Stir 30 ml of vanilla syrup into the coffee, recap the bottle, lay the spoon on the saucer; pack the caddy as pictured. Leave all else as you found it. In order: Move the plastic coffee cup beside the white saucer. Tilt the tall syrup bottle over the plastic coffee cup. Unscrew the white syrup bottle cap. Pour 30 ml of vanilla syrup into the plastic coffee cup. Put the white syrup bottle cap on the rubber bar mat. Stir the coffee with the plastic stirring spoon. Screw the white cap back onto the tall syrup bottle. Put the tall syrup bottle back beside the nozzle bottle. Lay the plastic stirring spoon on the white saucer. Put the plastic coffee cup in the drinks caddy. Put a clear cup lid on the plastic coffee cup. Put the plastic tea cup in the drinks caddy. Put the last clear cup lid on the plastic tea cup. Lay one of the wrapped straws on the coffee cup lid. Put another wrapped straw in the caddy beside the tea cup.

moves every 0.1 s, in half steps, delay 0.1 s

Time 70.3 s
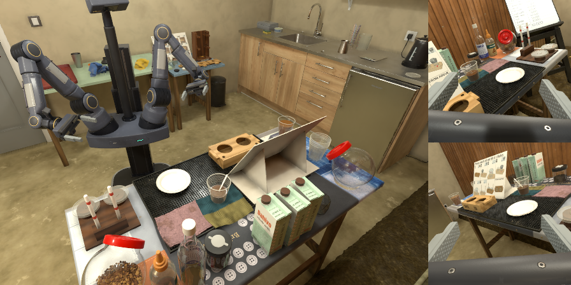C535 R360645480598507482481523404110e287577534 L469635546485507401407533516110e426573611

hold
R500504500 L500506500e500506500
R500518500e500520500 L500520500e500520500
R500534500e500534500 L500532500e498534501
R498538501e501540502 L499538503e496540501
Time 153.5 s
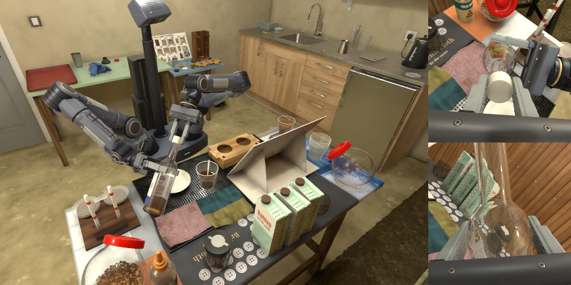C535 R461646414589500455468429438074e351600468 L462628434471570434412507547032e527610530

L504502499471568434500
L504502499470570432500
L504502501470568432500
L504502499470568432500e505520484
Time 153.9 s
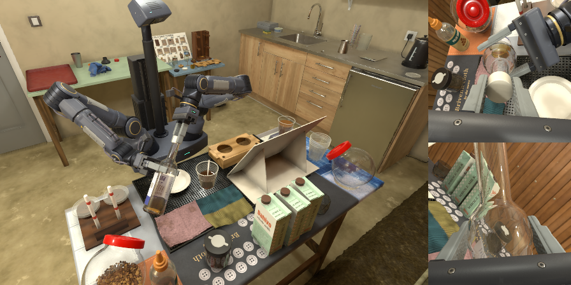C535 R461646414589500455468429438074e351600468 L462628433471570435460553575032e528613528

L504502499471566434500
L504502499470568432500
L504502501471568434500
L504502499471566434500
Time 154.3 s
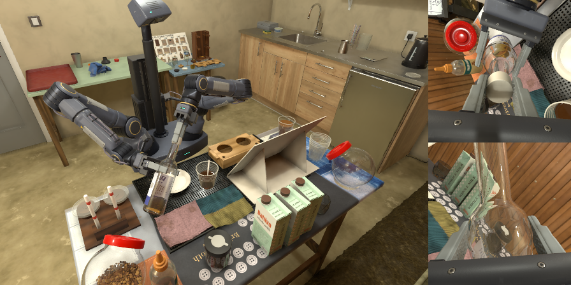C535 R461646414589500455468429437074e351599468 L462629433470570435528571564032e529617525

L504502499472562438512
L504500501481540460500
L504498501494510487500
L501496504509474522500
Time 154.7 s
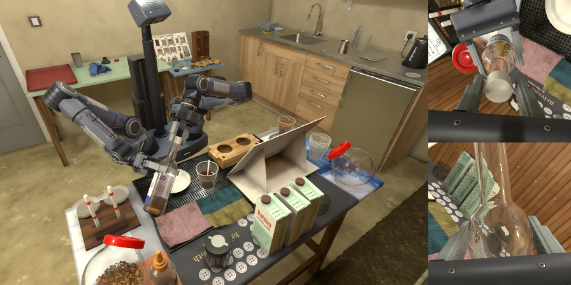C535 R461646414589500455468429437074e351599468 L463629433471570435563565542044e529618524

L501496504519446548500
L501498504526434561500e500494506
L501498504526432563500
L501500502527432565500
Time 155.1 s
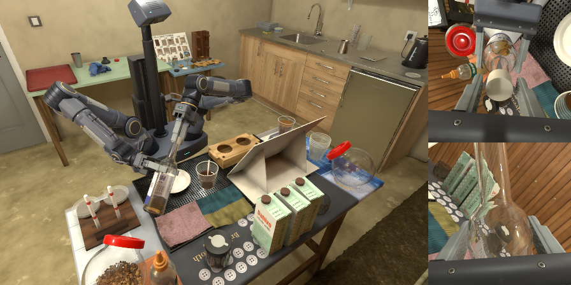C535 R461646414589500455468429437074e351599468 L463629433472570434508570571044e529616526

L499498503526434563500
L499498504526432563500
L501498504526432563500
L501498504527432565500
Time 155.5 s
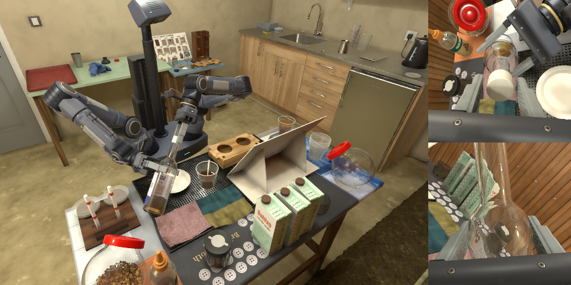C535 R460646414589500455468429437074e351599468 L463629433472570434444544570044e528613528

L501498502527434565500
L499498503527434565500
L499498503528434562500
L501498504528432562500e492488507
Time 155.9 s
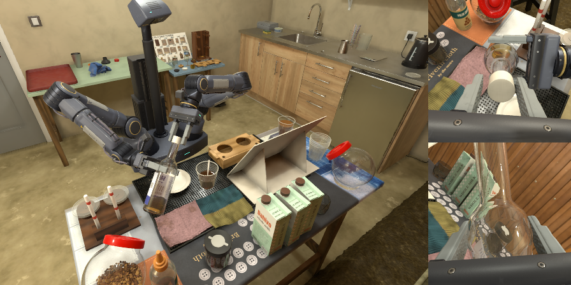C535 R461646414589500455468429437074e351599468 L463629433471570434407495536044e526609531

L501496504526432563500
L499498503527432565500
L499498503527432565500
L501500502526434563500
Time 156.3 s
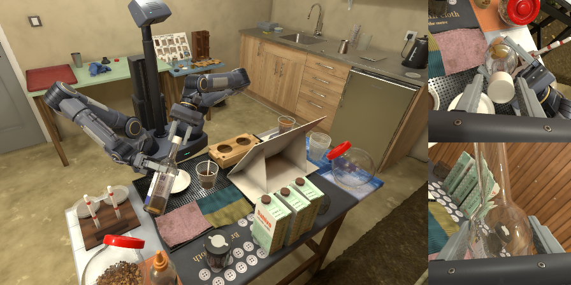C535 R461646414589500455468429437074e351599468 L463629433471570434416449483044e525606533

L501498504525436559460
L499498504516462537460
L499498504506486513460
hold
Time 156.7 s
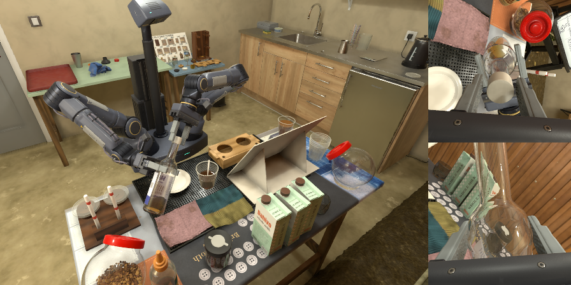C535 R460646414589500455468429437074e351599468 L463629433471570434443433454036e523603535

L501498502500500500464
hold
L501498504498506494500
L501498504487530473500
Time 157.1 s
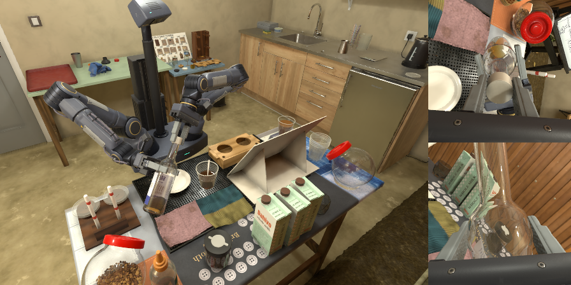C535 R461646414589500455468429437074e352599468 L463629433471570434441433455032e523603535

L501500504477554448500
L501500502474566437500
L501500502472570431500
L501500504473568433500
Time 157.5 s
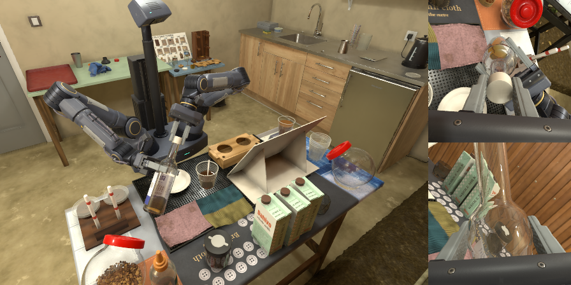C535 R461646414589500455468429437074e351599468 L462629433471569434408462500032e525607532

L503500503473570433500
L503500503473568433500
L503500503474562437500
L503500503484538461500
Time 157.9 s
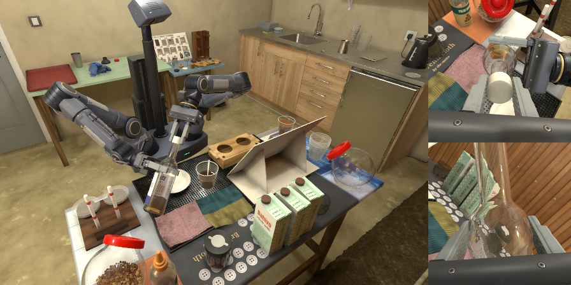C535 R461646414589500455468429437074e352599468 L462629433471569434414511550032e527611530

L503500503495514483500
hold
hold
L504500501497504490500
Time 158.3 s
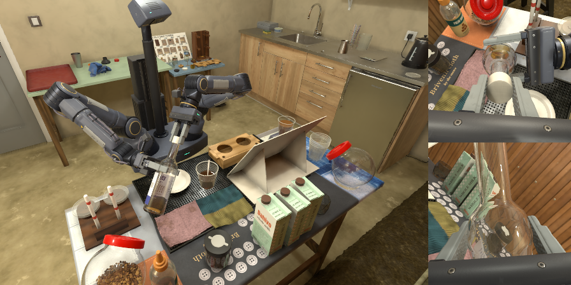C535 R461646414589500455468429438074e352600468 L462629433470569435419518556032e527611529

L504500501493512483500
L505500503491516480500
L505500503491516480500
L505500503491516480500
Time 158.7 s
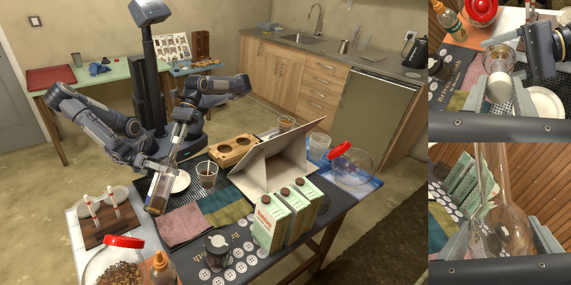C535 R461646414589500455469428438074e352600468 L462629433470569435430531565032e528612529

L504500501491516480500
L504500501491516480500
L504498501491516480500
L504498501491516480500
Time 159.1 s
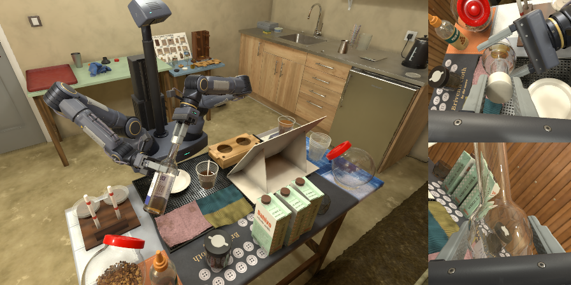C535 R461646414589500455468428438074e352600468 L462629433470570435445543572032e528613528

L504498501491516480500
L504500501490516480500e503506495
L505500503490516480500
L505500503489516478500
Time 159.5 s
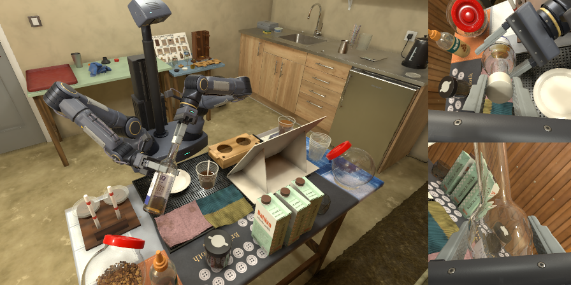C535 R461646414589500454468428439074e352599468 L462629433470570435461553575032e528615527

L504498501491516478500
L504498501493512483500
L504500501494508487500
R501496502498500501500 L501498504500500500500
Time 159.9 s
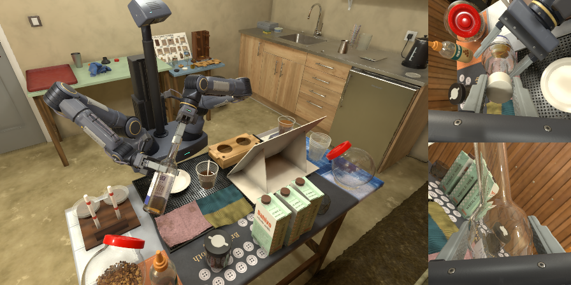C535 R461646414589499453467428439074e352599468 L462629433470570435474559576032e528615526

hold
L499498503
hold
hold
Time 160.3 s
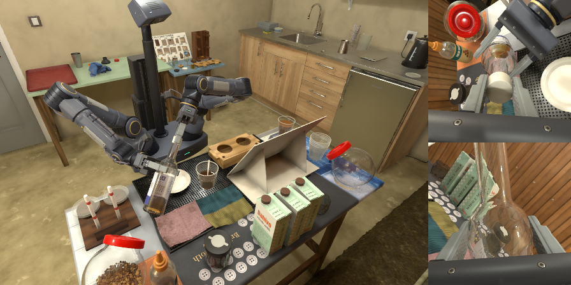C535 R461646414589499454468428439074e352600468 L462629433470570435473559576032e528615526

L501498504501498502518
hold
hold
R499496503
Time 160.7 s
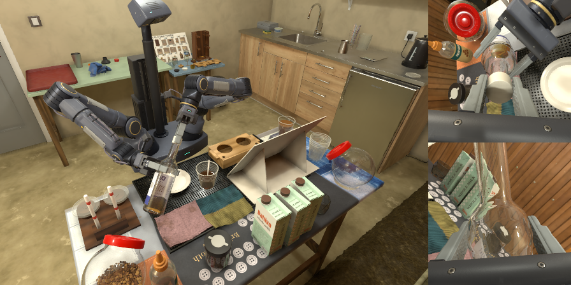C535 R461646414589499454467428439074e352599468 L462629433470570435472558576042e528615526

L499498503
hold
L501496504
L507486515
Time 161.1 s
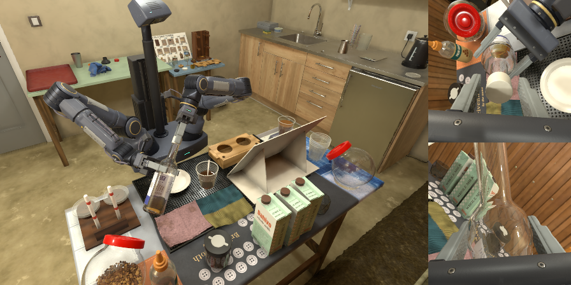C535 R461646414589499454467428439074e352599468 L462629433470570435471558576050e528615526

L513472529
L521470540504492501497
R501496502 L527482546513482502494
R502496493501504497500 L533508538522470504500
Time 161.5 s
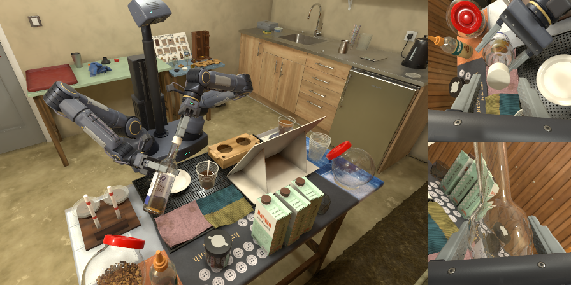C535 R461646414589499454467428439074e352599468 L466624440474573436466555577050e529611532

R505496482505508494500 L534532529529462506486
R509494468509514489500 L538550526533454506500
R511494457512520486500 L541558531538446507493
R515494447515524483500 L542560533540442508500
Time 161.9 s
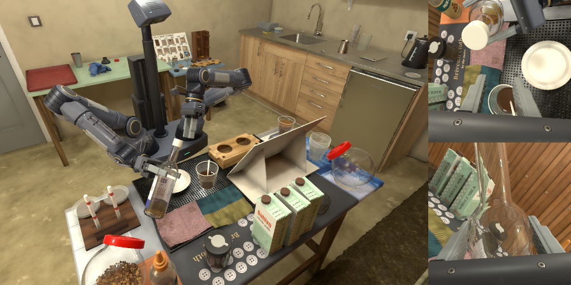C535 R462646407583496445456436438074e354602463 L474634446489586449439534571029e527607535

R516496438519526479500 L542562535543440510493
R517496434518528478500 L542560535542442508500
R516494432517530476500 L541560537542442508500e494510475
R516494432520530477500 L536552533538448507500
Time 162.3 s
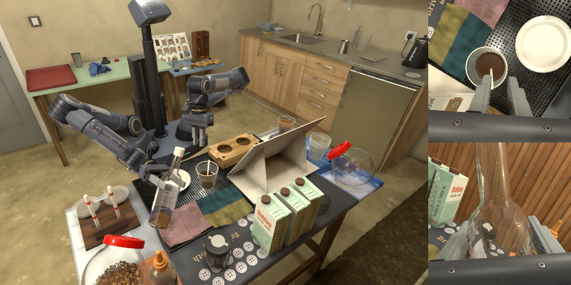C535 R466645393569492429434454441074e362607453 L483647453500597476411511545022e525606532

R516496432520530477500 L531546530533452506500
R516496432520530477500 L526544523528462504500
R515496434520530477500 L521544514522470504500
R514496437520530477500 L518542503513482502500
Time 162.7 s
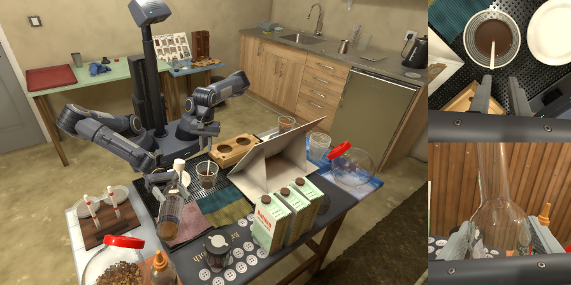C535 R469646377551495414416475452074e372613445 L489657457500600498402500518022e525609528

R514496439520528477500 L513538494
R512496446517524480500 L506524494500500500500
R509494455514522483500 L502508499500500500500
R507496468510516486500
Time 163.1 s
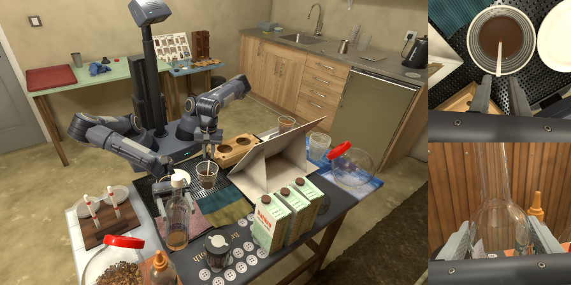C535 R472646365533501406406494467074e382618441 L491663456499600500401499515022e526612526

R506494479508512491500
R503496489
R501494497499502498500
R498496501
